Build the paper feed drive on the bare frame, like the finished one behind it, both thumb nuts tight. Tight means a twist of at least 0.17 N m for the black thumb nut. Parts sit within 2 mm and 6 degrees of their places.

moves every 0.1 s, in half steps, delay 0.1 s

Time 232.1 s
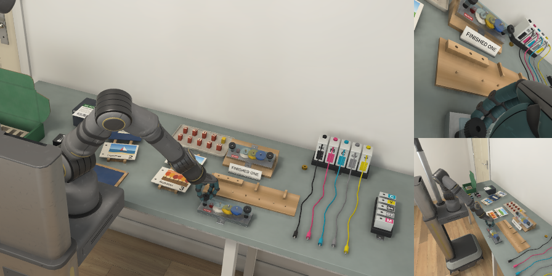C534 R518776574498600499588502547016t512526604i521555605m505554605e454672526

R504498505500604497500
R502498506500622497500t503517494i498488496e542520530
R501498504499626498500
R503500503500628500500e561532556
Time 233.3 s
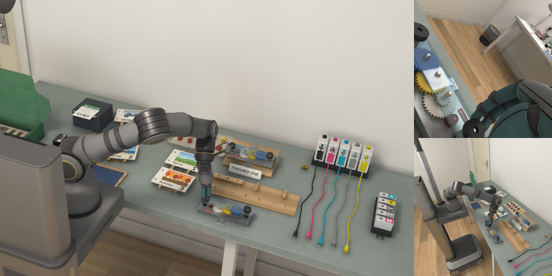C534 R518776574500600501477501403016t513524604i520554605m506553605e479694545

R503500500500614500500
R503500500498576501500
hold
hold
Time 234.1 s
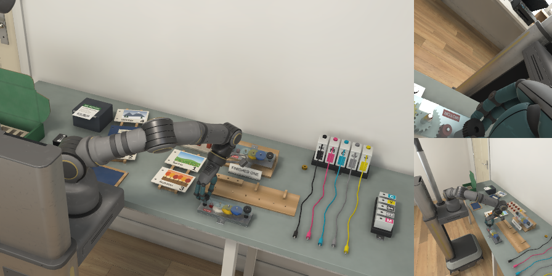C534 R518776575501600501431501427017t513524604i520554605m505553605e481700546

R503500497500488500500m501501500
R503500497500452500500t501498500i500502500m500502500
R502500499500410500500t501498500i500502500m500502500
R503500500500380500500t501497500i500504500m500504500e477456488
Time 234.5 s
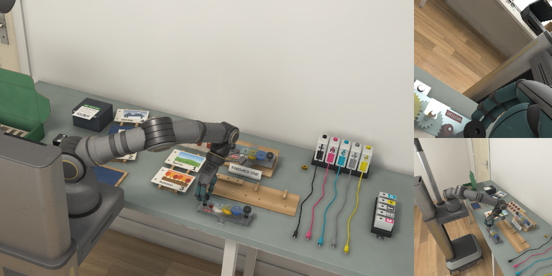C534 R518776574500600501444501417021t513522605i520556605m506555605e481699546

R501498502500368500500t500496500m500505500
R500498503500366500500t499497500i500503500m500504500
R498498501499368498500t499499500e457442460
R498500501500368500500
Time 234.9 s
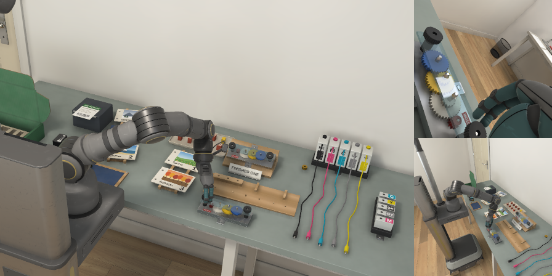C534 R519776574500600501531501405029t513518605i520560605m506560605e474687541

R498500501500368500500
R498498501500368500500e439450441
R498500501500368500500
R498500501500368500500
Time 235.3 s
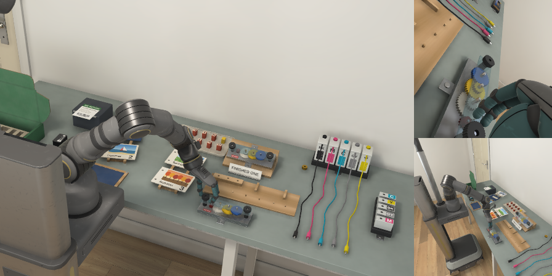C534 R519776574500600500586501449029t513518605i520560605m506560605e467680534

R498500501500368500500e445476442
R498500501501368502500
R497502500501372502500
R503500500503390500500
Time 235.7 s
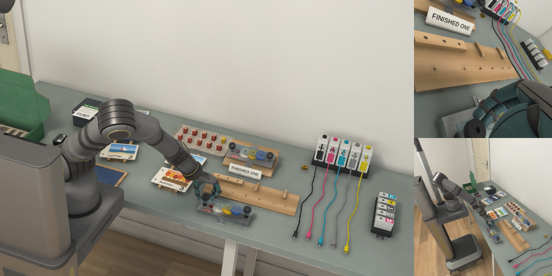C534 R518777574499600499592502538029t513519605i520560605m506559605e455674524

R505498503503412497500
R508494504503428497500m500502502
R506496501502428499500m500502501
R503498500501408502500m500501500
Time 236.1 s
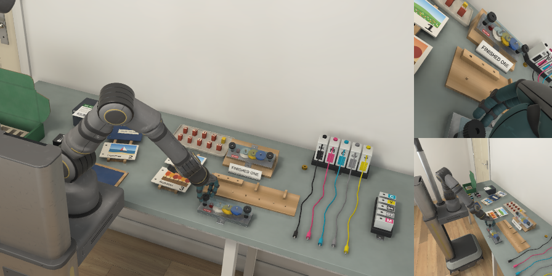C534 R518776574501600500561500579029t513519605i520560605m505560606e456671535

R501500502498388501500
R500500500498374501500
R499500498498368501500
R499502498498368501500
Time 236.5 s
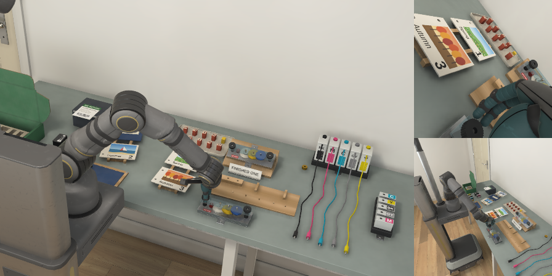C534 R519776574501600500491500600029t513519605i520560605m506561605e466678535

R499502498498368501500
R497500500498368501500
R498498501498380501500
R498498501498420501500
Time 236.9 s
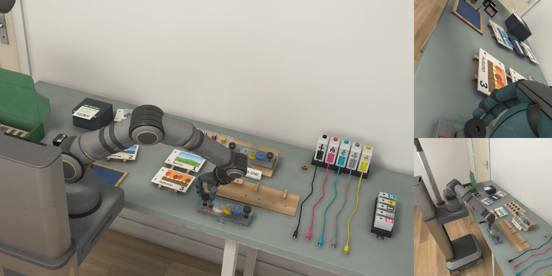C534 R518776574501600500428501569029t513519605i520560605m506561605e474687539

R500498503498462501500
hold
R498500501
hold
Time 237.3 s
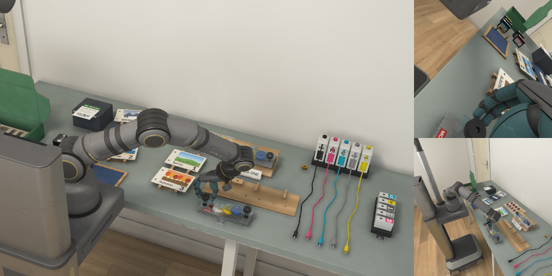C534 R518776574500600499413501548029t513519605i520560605m506561605e478692543

hold
Rt500501500
Rt500505500i500495500m500495500
R500500503500502500500
R500500503500504500500t500505500i500495500m500495500
Rt500504500i500495500m500495500
R500498500500504500500t500502500i500501500m500499500
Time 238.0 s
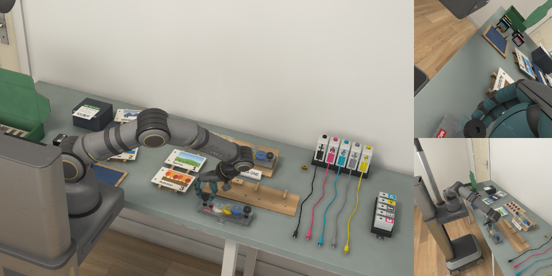C534 R518776574500600499413501550021t513523605i520556605m506556605e478692543

R498500501500512500500t500507498i499496499m500497499
R498500501500546500500t501515495i499493498m499493497
R500500503502584499500t502518494i498490497m499491496
R501498502502610499500t502514496i499493498m500494498
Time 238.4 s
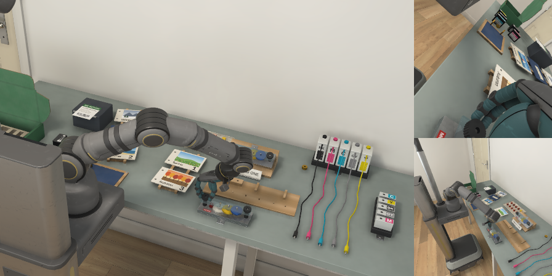C534 R518776574500600499423501563018t512525604i520555605m505555605e475689540

R500498503500620500500t502515496i499492498m500494498
R500498503500622500500i499492498
R500498503500622500500t502515495
R500498500500622500500t503518494i498492498
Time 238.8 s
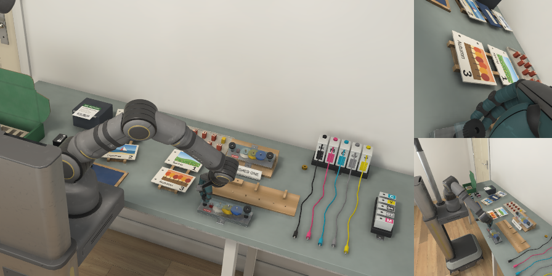C534 R518776574500600499485501599017t512524605i521554605m505553605e465678535

R501498502500622500500t503520493i498491497m500494497
R503498503500622500500t504522492i498490497m500492497
R503500503502620499500
R498502501498606501500e476504435
